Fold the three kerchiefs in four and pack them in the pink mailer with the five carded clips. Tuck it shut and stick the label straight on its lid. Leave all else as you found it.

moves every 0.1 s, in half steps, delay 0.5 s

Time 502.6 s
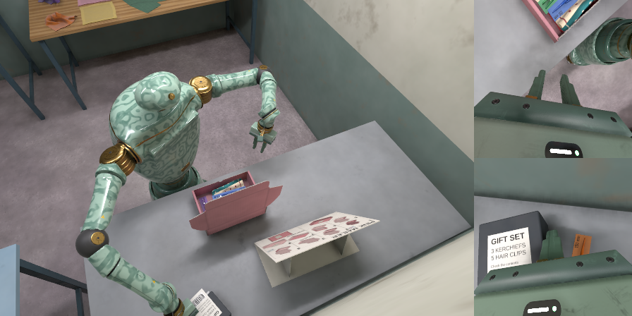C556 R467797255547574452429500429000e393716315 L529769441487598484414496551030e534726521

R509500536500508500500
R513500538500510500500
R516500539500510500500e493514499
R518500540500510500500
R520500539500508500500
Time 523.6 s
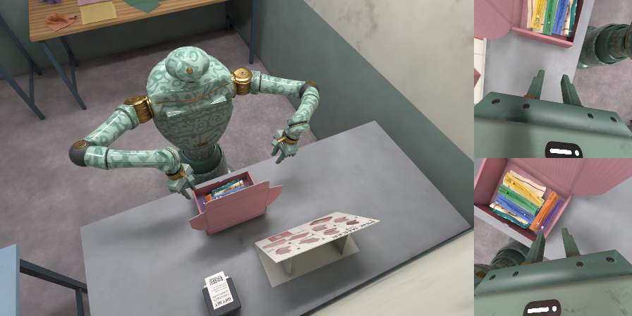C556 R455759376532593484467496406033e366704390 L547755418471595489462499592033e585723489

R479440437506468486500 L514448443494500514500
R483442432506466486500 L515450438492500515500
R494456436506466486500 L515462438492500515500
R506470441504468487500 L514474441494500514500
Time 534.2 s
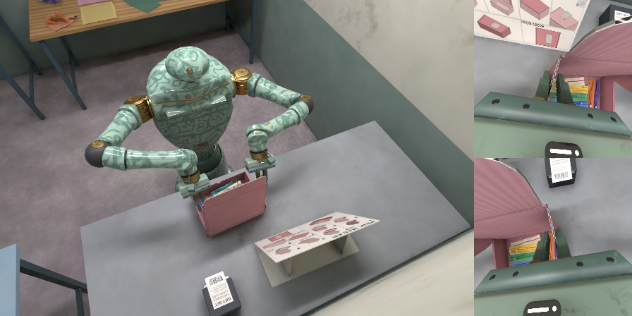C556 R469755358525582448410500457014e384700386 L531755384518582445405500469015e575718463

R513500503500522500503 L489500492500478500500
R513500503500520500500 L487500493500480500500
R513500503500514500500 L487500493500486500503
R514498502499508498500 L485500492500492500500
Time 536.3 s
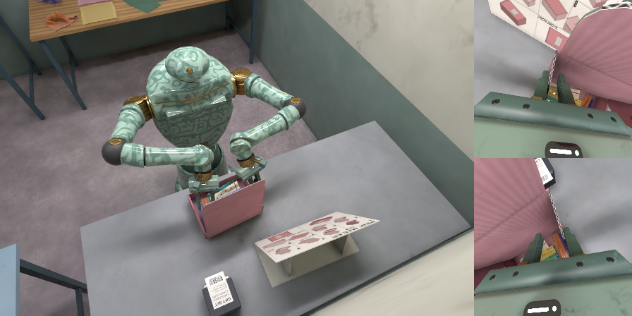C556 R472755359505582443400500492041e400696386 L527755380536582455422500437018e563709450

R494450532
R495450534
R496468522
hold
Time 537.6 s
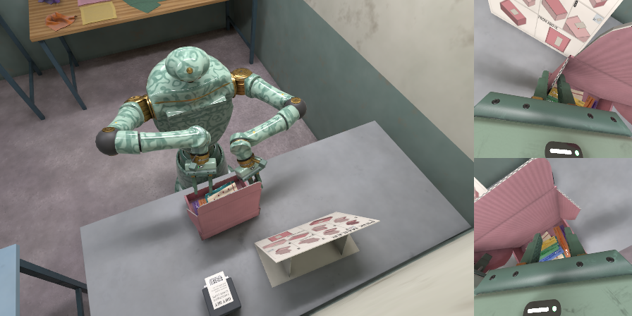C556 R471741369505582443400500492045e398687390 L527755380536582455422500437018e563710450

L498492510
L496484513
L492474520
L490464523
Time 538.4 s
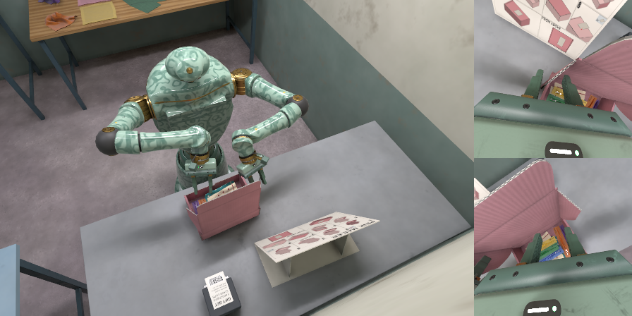C556 R470741369505582443400500492045e398687390 L528753384536582455422500438038e565707453

L495488507
hold
hold
R469494489497484499497 L506494515497514499497
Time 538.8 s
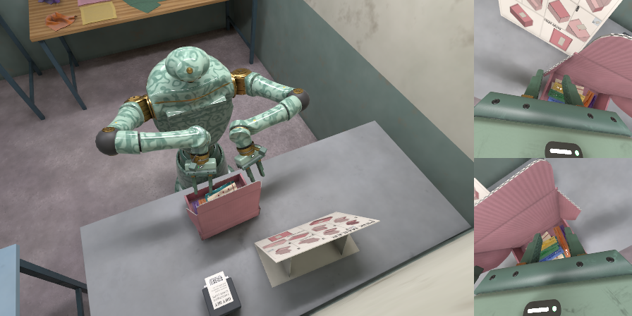C556 R471741369505582443400500492045e398687390 L525743389536582455422500438038e564698456

R440488479496470497497 L513488529494528501496
R426486475495462496500 L515486533494536501497e554542553
R432488477495462496497 L516490528494536501496
R436492477495462496500 L521494523494536501496
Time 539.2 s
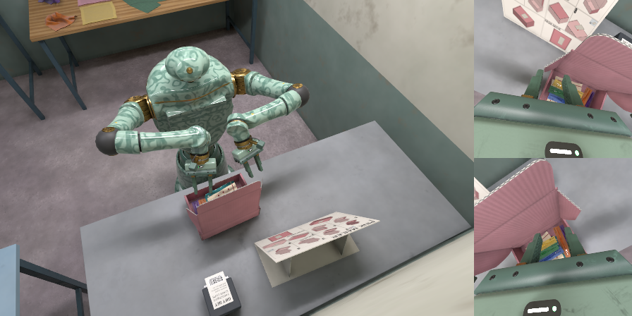C556 R471741369505582443400500492045e398687390 L524741391536582455422500437038e564697456

R440494479496462497497 L519496519494536501496
R443494482498462496500 L518494518494536501495
R449496484497464495497 L519494515494536501500
R454498485495464496500 L520496512493536499496
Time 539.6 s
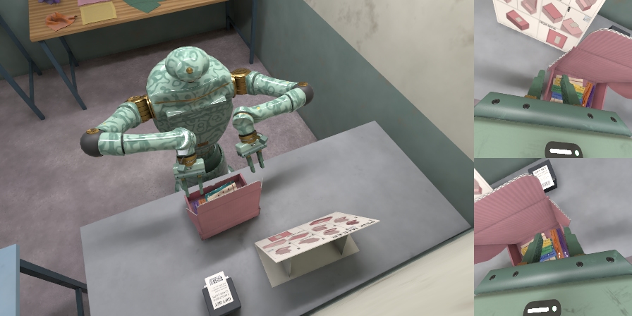C556 R459739365519580443404502471039e374692391 L526738396526580446411498454030e574704466

R462498488495462496497 L518498509493536499500
R469496491496462497500 L518498509494536501496
R474498493496462497497 L520500508494536501500
R480500492497462495500 L521500505494536501497
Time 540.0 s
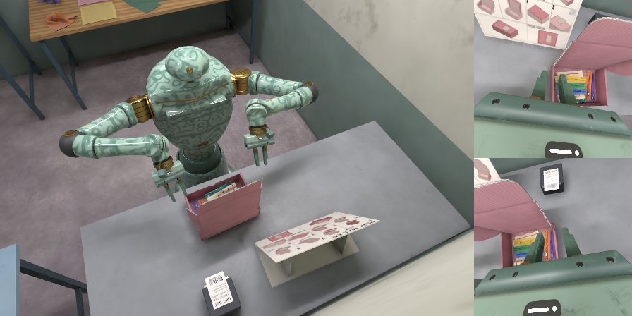C556 R447737361537578449416504446033e354701398 L530737400510578438402496479023e581713478

R486502489497462495497 L521502501493536499500
R490506485495462496500 L520504492493536499500
R494508480495462496497 L522506486493536499497
R497510477495462496500e504504491 L526508480494536501500
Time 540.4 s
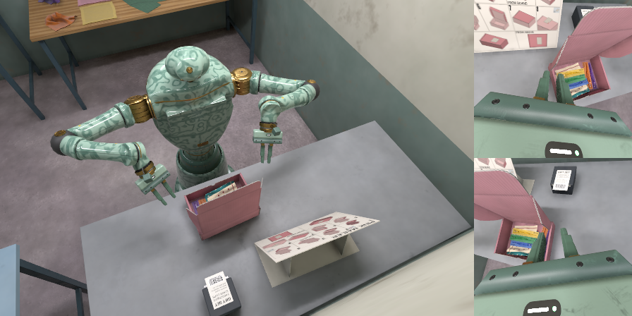C556 R440737359550575457432504427030e345707403 L534737402495575434400495502015e585719487

R500512473495462496497e512500485 L527512475494536501497
R504514469495462496500 L528514467493536499500
R505518466495462496497 L529518465493536499500
R508520464495462496500 L529518460493536499500
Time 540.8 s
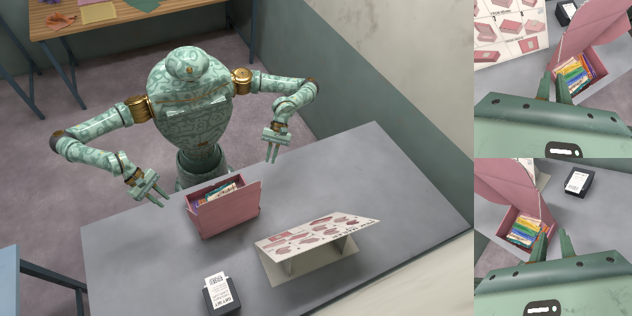C556 R436738356564572473457504410021e341712406 L539738402476572435405496531008e586724496

R509518469495464496497 L528516463493532499500
R508512480498476496500 L518512475496520500500
R503504494499492498497 L506504490497508499500
hold
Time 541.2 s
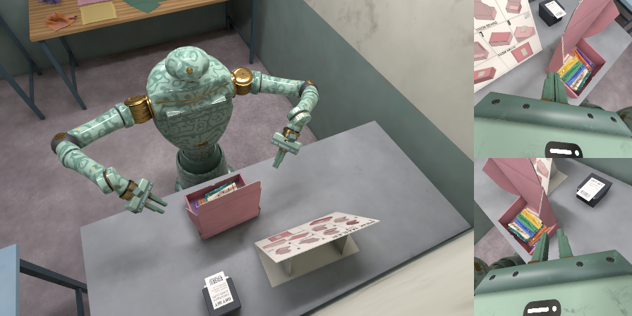C556 R436740351571569487480502402018e343713403 L544740397461569439414497552000e586728494

R499496503498500501497
R500500500
R500500500500500500500
R498500501
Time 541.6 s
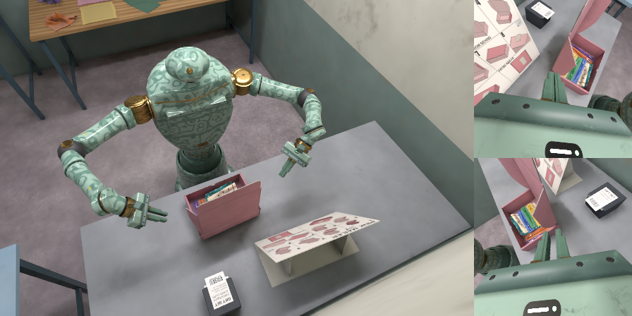C556 R438744344574567503504501400008e351714397 L549744389448567447428499569000e584732486

hold
R515512499 L491512496
R542534499 L471534483
R560548503 L457548477
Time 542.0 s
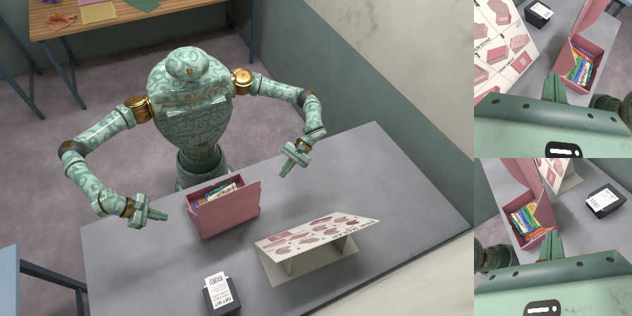C556 R438743345574567503504500400000e351714397 L549743390448567446428500569000e584732486

R559546506500498500500 L454546476500498500500
R550534510 L455536483
R542524512 L457524486
R534514518e512498494 L458514492
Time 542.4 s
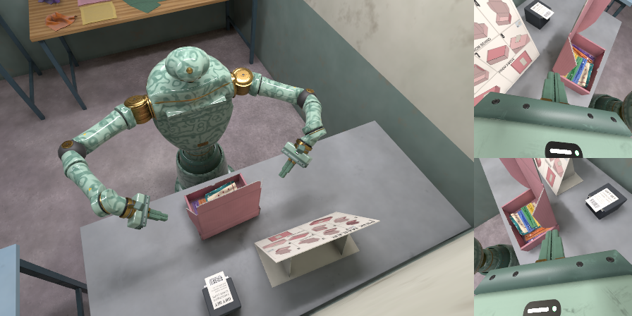C556 R440745345574567503504500400000e353715395 L548745389449567446428500569000e584733485

R524506526e505494497 L461506502
R519502533e498496501 L458502510
R517502536e495500503 L457502513
R515504537e495500503 L456504511
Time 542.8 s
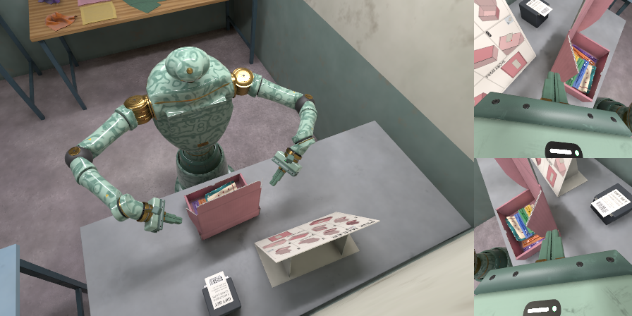C556 R450753345574567504505500400000e357717392 L539753385449567446428500569000e582736482

R516508539e495500503 L456506511
R514508531e498500501 L467506510
R506504517e500500500 L483504506
Re502500499 L495500503501500502500
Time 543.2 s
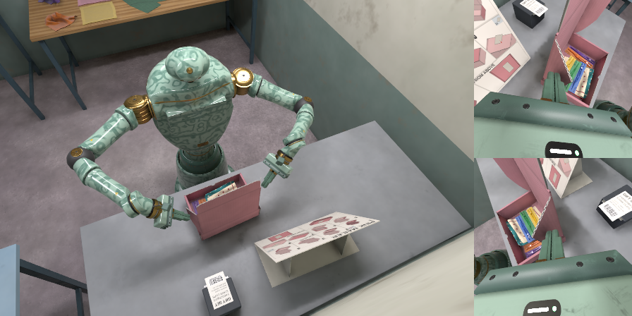C556 R456755350574567503505500400000e359717391 L531756385449567446427500569000e581738480

hold
L499500498
hold
R499500503 L498502501
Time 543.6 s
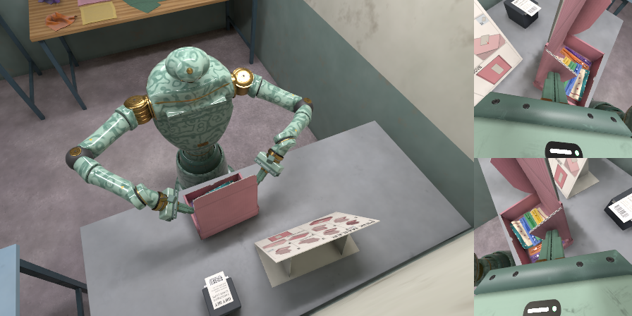C556 R460757357574567503504500400000e358716392 L522757387449567446427501569000e581738479

R493506513 L490508512
R487512523 L483514524
R483518529 L482518530
R484520531 L483518532
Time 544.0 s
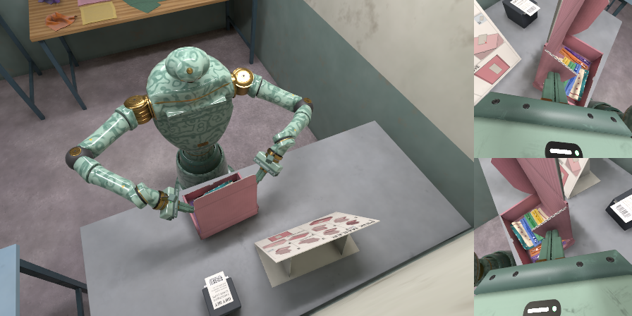C556 R460757358574567503505500400000e358716392 L522757387449567446427500569000e581739479

R484522531 L483520529
R486522530 L485522528
R487524527 L485524528
R489526526 L487526527
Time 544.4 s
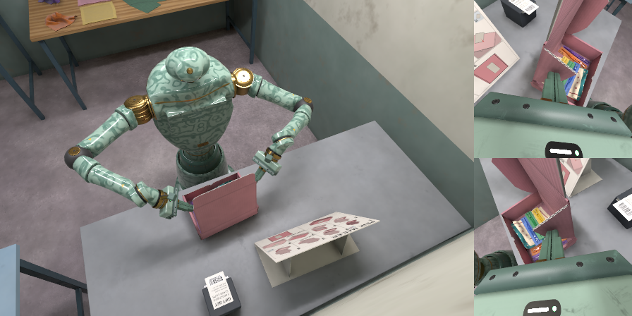C556 R459758360574567503504500400000e356717393 L521758389449567446427500569000e581739481

R488528524 L488526524
R489526522 L491526522
R493518513 L494516514
L497506506
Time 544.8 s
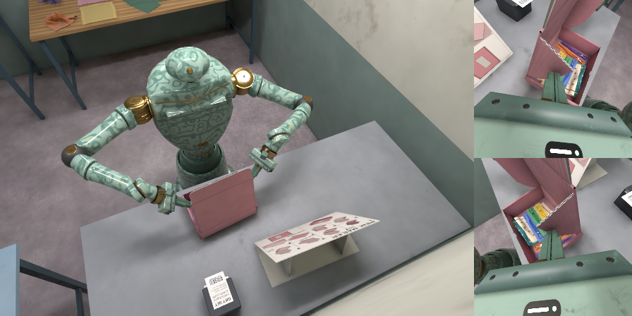C556 R455763366574567503504500400000e351719396 L517762395449567446427500569000e582741485

R499500503
hold
hold
R502454499499494503507
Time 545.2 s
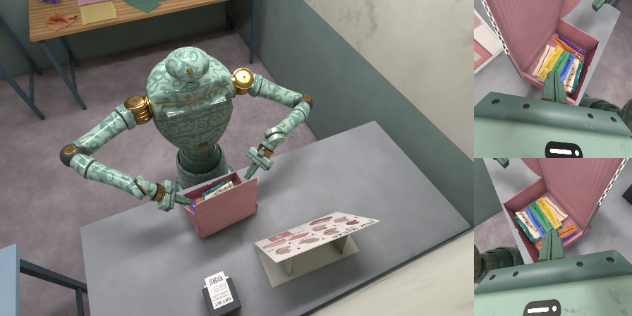C556 R453769372574567503504500400000e348721398 L515768401449567446427500569000e583743490

R503410496497486508510e516456492
R506390495497484511500
R509396495497484511505
R512406492497484511500
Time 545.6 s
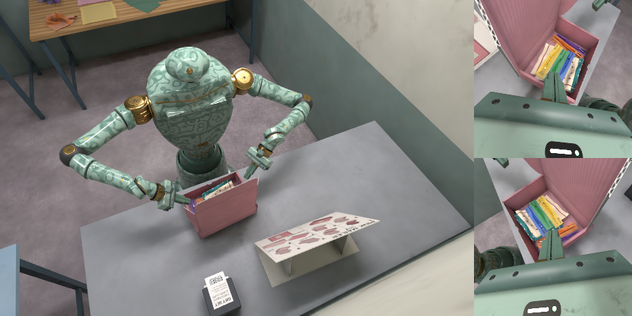C556 R453769372574567503504500400000e347721399 L514769401449567446427500569000e583743490

R514412488497484511505
R516422487497484511500
R517432485498486510504
R518444482498486510500
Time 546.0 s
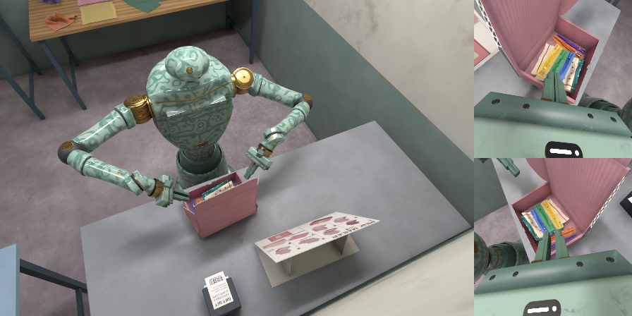C556 R454752371570571508513499401015e351712396 L515768401449567446427500569000e583742490

R519454481497486511503
R522464482497486508500
R526472480497488506503
R529476474498492505500
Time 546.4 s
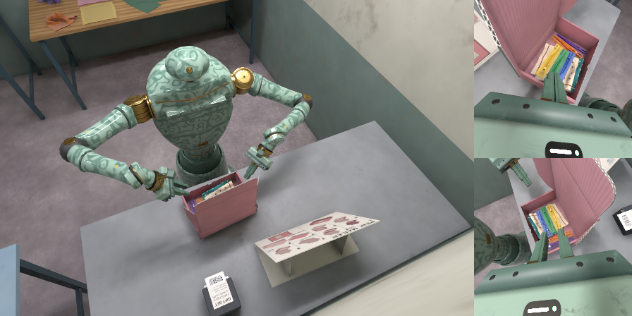C556 R456734369563576515525498403024e361703393 L515769401449567446427500569000e583743490

R533478467498492505500
R538482465498492505500
R542486463497492506505
R542490460497492506500
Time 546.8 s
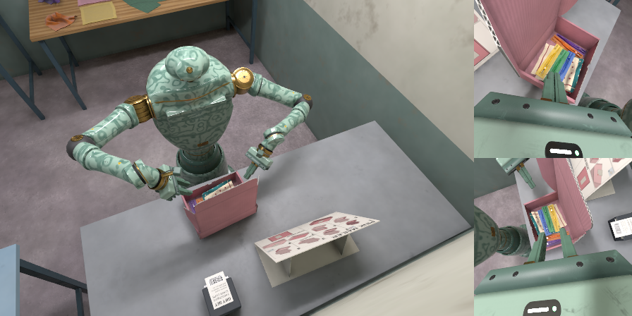C556 R461725365556580520535499406030e372697390 L515769401449567446427500569000e583743490

R542494460498492505500
R527498475
R511500490
hold
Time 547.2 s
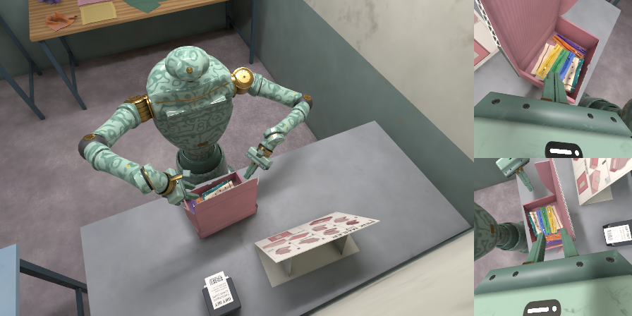C556 R468721358551583522541499409035e387693388 L515769401449567446427500569000e583743490

hold
R518528509500500500497
R533556517500500500497
R533562517500500500497
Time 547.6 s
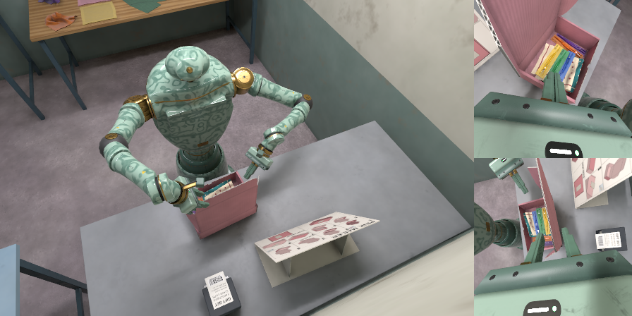C556 R475720351547585524545500411035e400692388 L515769401449567446427500569000e583743490

R524546512497500499500e495516494 Le502500499
R516532510491500496497e485508497
R512520510486500491500
R507512505484500490497
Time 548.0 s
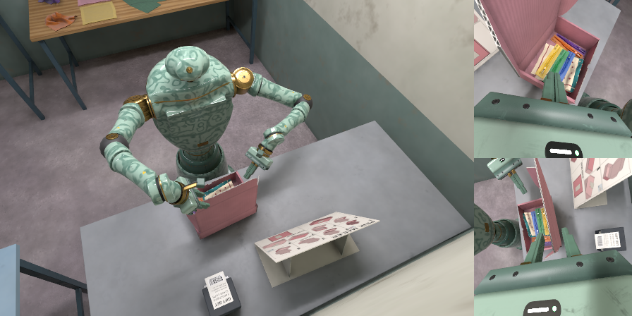C556 R477723352547585524545500411032e400695386 L515768401449567446427500569000e583743490

R505508502482500491500
R505504497478500489497
R503502494477500487500
R503500492476500488497
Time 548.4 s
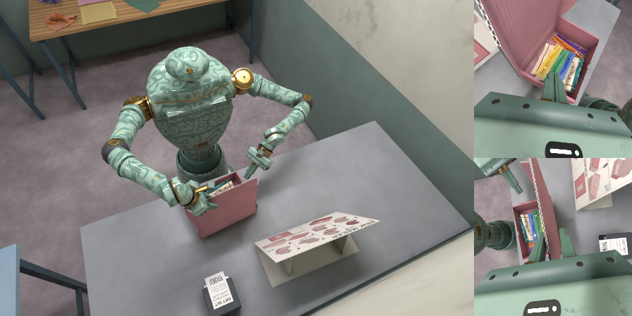C556 R482732354548585521545497411026e399697386 L515769401449567446427500569000e583743490

R503498492476500488500
R503498494475500486497
R503500494475500486500
R504502491475500486497
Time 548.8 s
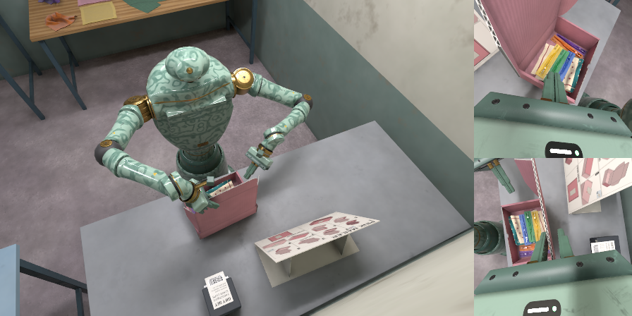C556 R483734355555583508544480412020e391699385 L515769401449567446427500569000e583743490

R504504491475500486500
R504506491475500486500
R504508491473500487500
R505510488473500487500
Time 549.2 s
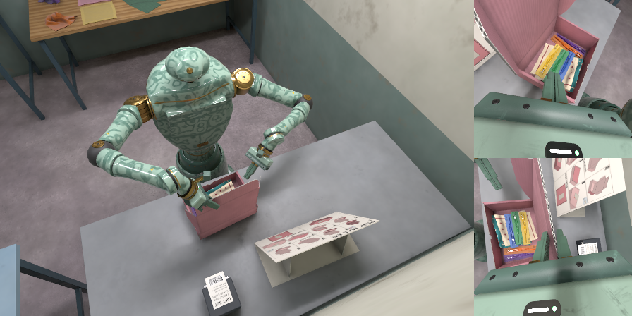C556 R484734353562578494541461418016e384700385 L515769401449567446427500569000e583743490

R505512488475500486500
R506514490475502486500
R504514491476502488500
R503512494485500492500
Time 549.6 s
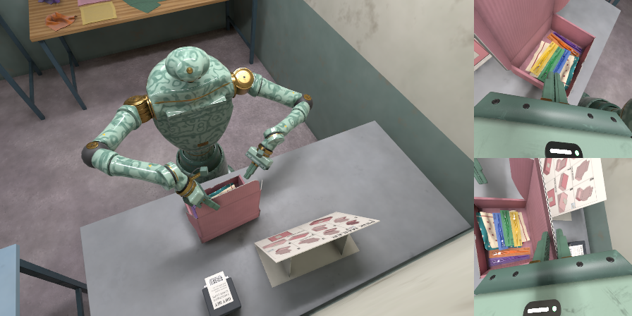C556 R484734352568571482538445425015e380702386 L515768401449567446427500569000e583743490

hold
hold
hold
R500508500491500496500
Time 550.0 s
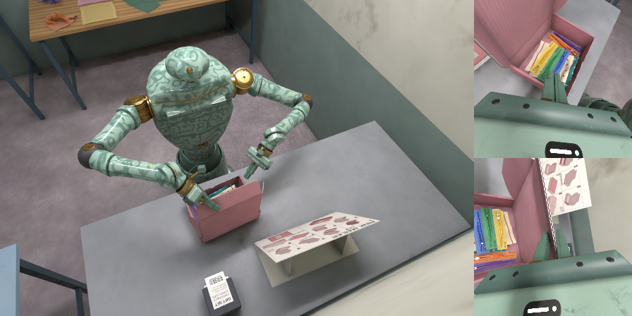C556 R485735350575558468530427439014e375705386 L514768401449567446427500569000e583743490

R497508504479500490500
R497508506476500488500e479522502
R497508504476502488500e482530500
R499508503476502488500e486538498
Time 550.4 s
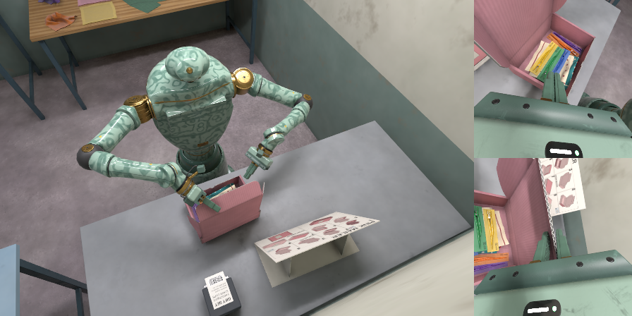C556 R486736350576555466529424442014e375706386 L514768401449567446427500569000e583743490

R499508503473500487500e486546498
R499508503473500487500
R502508504476500488500e488568499
R505506504480500488500e496608502
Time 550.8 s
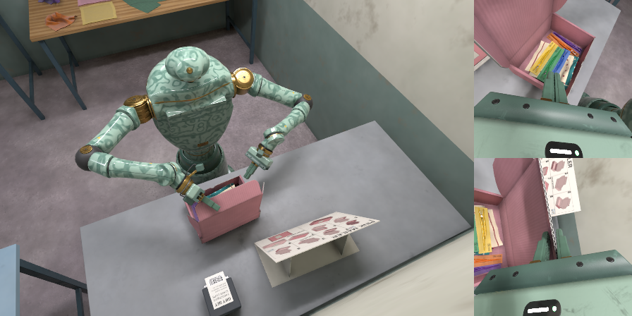C556 R485736351580545459524415453014e371710387 L514768401449567446427500569000e583742490

R504506503481500490500e508650512
R499504498482502491500e518674527
R495504496481502490500e541690549
R492506493480504488500e559690571
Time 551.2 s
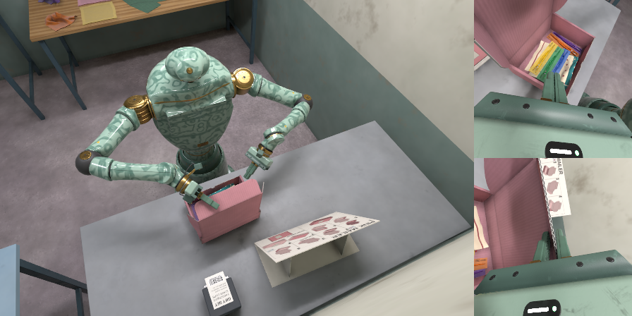C556 R485737352583531453517407468014e369717387 L514769401449567446427500569000e583743490

R488510490479504486500e565664583
R490510494477504487500e552618579
R494510497475504486500e530578563
R497510499473504487500e514552549
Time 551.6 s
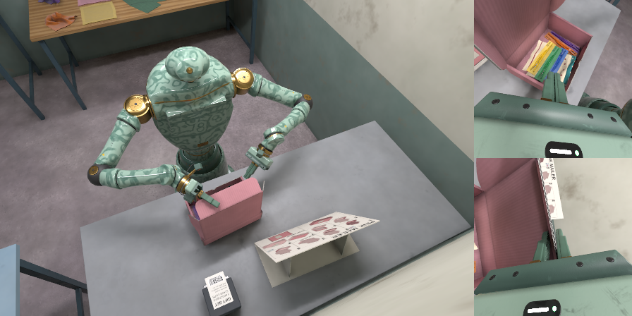C556 R486738353585519451511402481014e370743389 L515769401449567446427500569000e583742490

R497510499475502486500e511544544
R499510498475500486500e513538543
R500512500475500486500e511532539
R500512500476500488500e507524530
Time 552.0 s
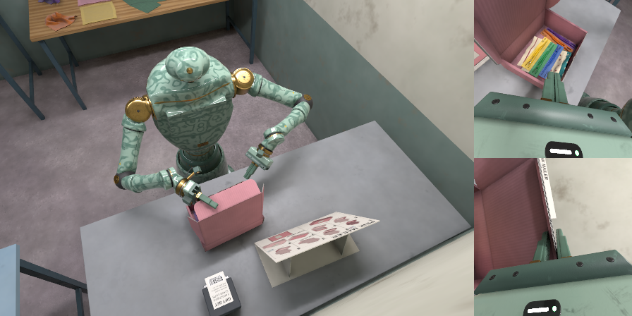C556 R484739353585504448503400498014e382778406 L515768401449567446427500569000e583742490

R500512500482500491500
R499508498491500496500
hold
hold
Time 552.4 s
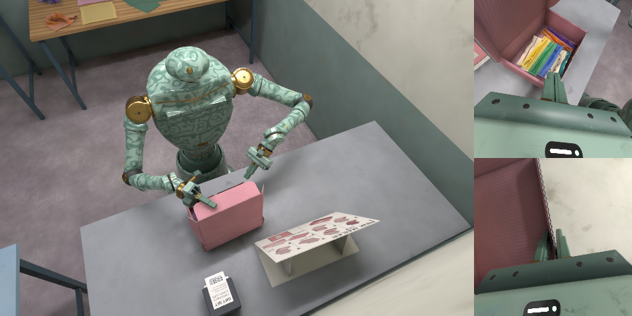C556 R484740353584485448494402517013e384785414 L515768401449567446427500569000e583742490

R502506499502500499500
hold
hold
hold
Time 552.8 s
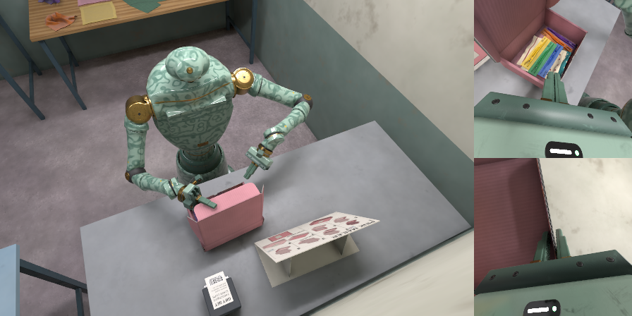C556 R484741353583475451489405528013e384787416 L515769401449567446427500569000e583742490

R502500499512500505508e513504503
R502496499521500510517e524506503
R501492502526498511500
R498492505526498511509
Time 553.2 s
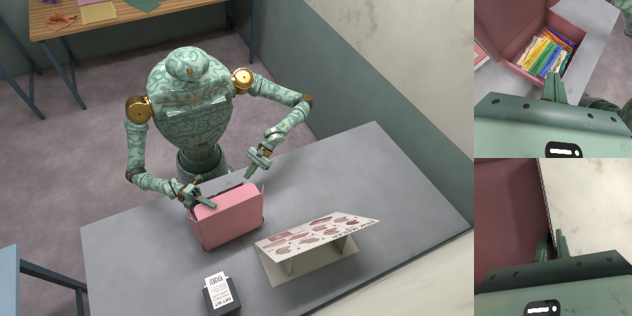C556 R484741353583475450488405528013e384787416 L514768401449567446427500569000e583742490

R496490509526500511500
R494486510524500512505 L503498501500500500508
R483482515524500512500e500480473 L511490503498506501500
R468480521524500512505e485474472 L522480504498512501509
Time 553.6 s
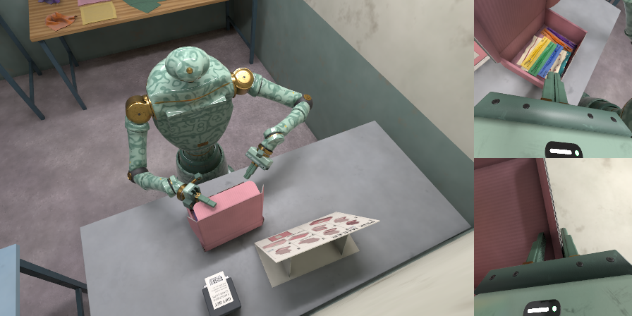C556 R484741353584483448493402519030e387788416 L515768401449567446427500569000e583742490

R448478527524500512500e463468472 L539470507499516503500
R433478528526498511500e444462470 L552460509497518504506
R433486519529496512500e443460473 L554462508497516504500
R444496509529494512500 L547472503499514503504
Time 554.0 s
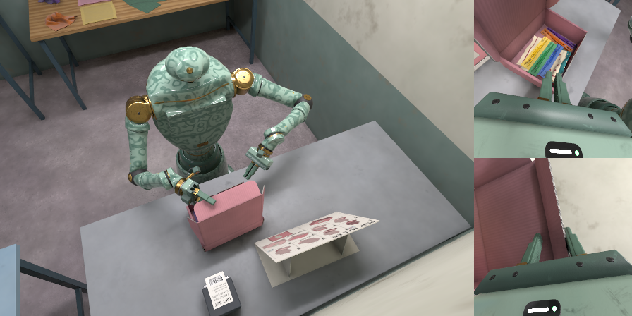C556 R482738355585502447502400499044e388784411 L515768401448567447428500570006e583742490

R453502500531492511500 L540480499499514503500
R458506497532492510503 L537486497499514503504
R458504497534490509500 L536490495498512501500
R460504496534490509500 L534492492498510501504
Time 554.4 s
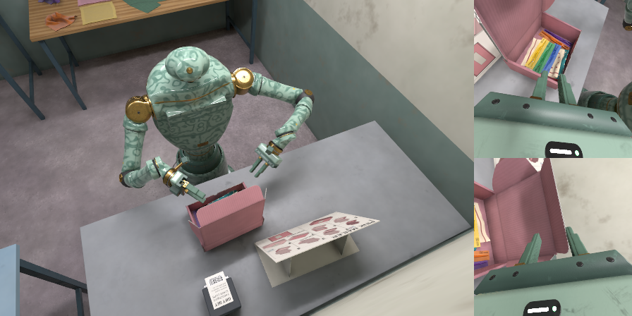C556 R470734360584519449510403480050e379777406 L525761403441565452437500578022e585738495

R460504496534490509500 L531492491499510503500
R462504497534490509500 L530492489499512503504
R465504498534490509500e487470484 L527492486498512501500
R465504498534490509500e490470485 L523492484498510501503
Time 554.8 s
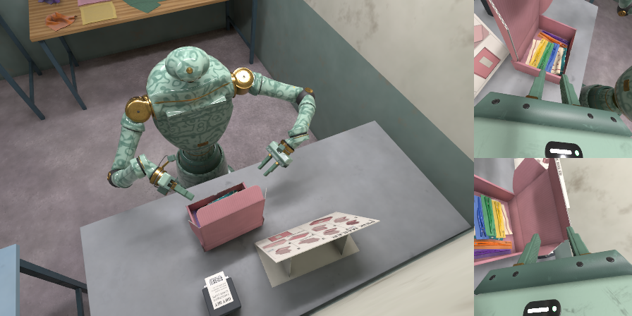C556 R460735360585536461519411459053e371769402 L533757403435563458445499584030e585738495

R468504499534490509500e490468485 L516492483499510503500
R470504498534490509500e493466486 L513490482499512503500
R474506493534490509500 L508488480498512501500
R476508488534490509500 L506486477498512501505
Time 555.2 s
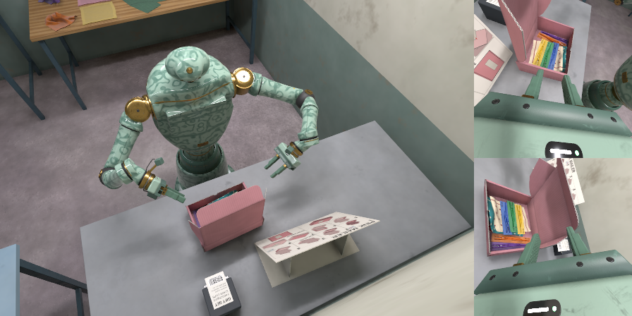C556 R452735360584549477527425440053e366762399 L540756400431562463452499588038e584738491

R480514483532490510500 L505486475498512501500
R484516477532490510500 L505484475499514503500
R487520471535490511500 L503484476499512503500
R489522465534490509500 L501484472498512501504
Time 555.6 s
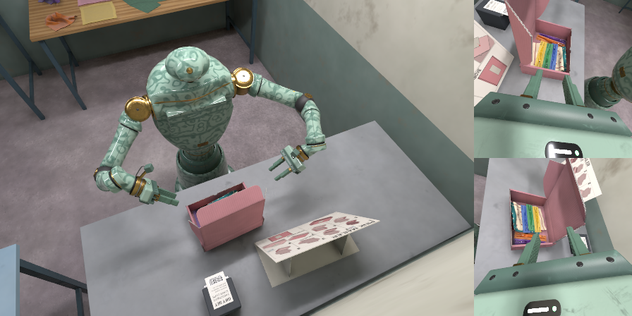C556 R446736359582558496536444425053e365756396 L542754396427561468460499592041e582738484

R491524462534490509500 L501482470498512501500
R494526458532490510500 L498480470498514501500
R498528456532490510500 L495480469499512503500
R499526458530492509500 L493482470499512503500
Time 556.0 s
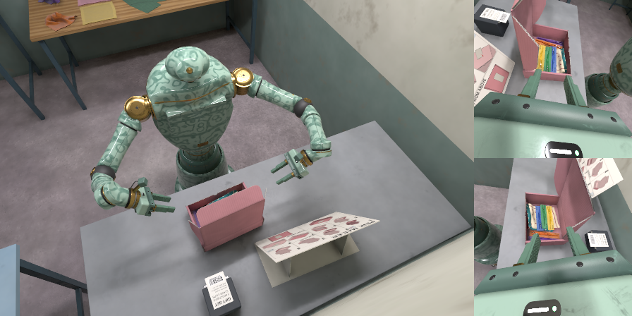C556 R442739355578561514544464418053e365751393 L543751392424559475468499595046e580737477

R497516472520496508500 L496488479e476494463
L498496492500502500503
hold
hold
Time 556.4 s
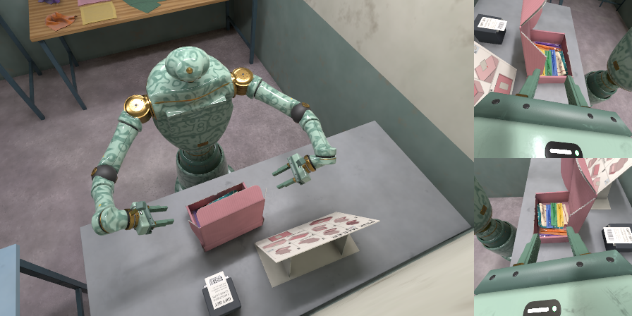C556 R440745345571559538553491416053e375739386 L543747385420558482478500598050e574733464

hold
hold
R500500500
hold
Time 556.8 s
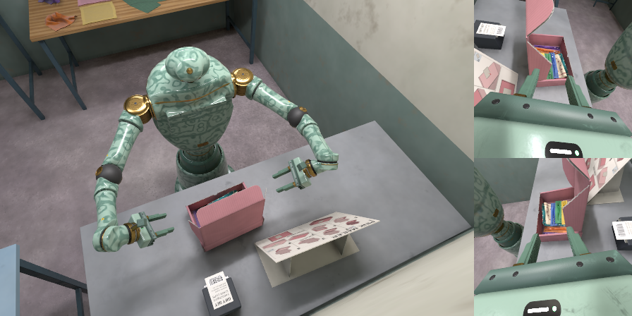C556 R440747342569557545555500416053e381733383 L543745382419557485481500598053e571732459

hold
B501500501
B504499502
B508498505
L499500498 B512496507
B515495509
